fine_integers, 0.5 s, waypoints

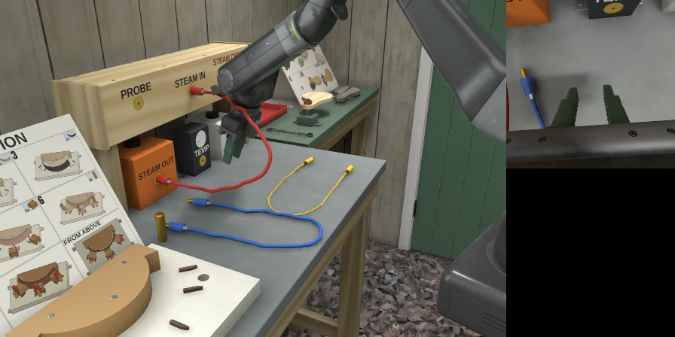R 735 64 89, 31 8 -95, 28 -96 1, 33. Base. Camera -48 718 497, 67 -62 -40, -69 -72 -3
73464,6423,8929,-30336,-4384,-5088,3258,0,0,0

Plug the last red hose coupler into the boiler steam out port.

72783,-3084,7877,-30371,-4374,-4994,3258,13,-5,-4
